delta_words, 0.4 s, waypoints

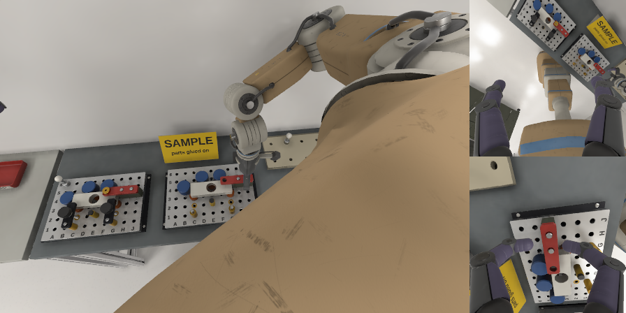R 40 637 296, 3 100 0, -6 0 -100, 39, tips 0 -28 130, 0 28 130. L -343 196 129, 0 100 0, 66 0 75, 126, tips 0 75 146, 0 -74 147. Base. Head -49 60. Camera 724, 0 87 50, 100 0 0

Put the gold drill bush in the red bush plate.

R right 105 down 10 away 21 tipnear 1 cw 28 tipright 5 close 1t500500500i500500500 L right 1 tipaway 0 B500500500
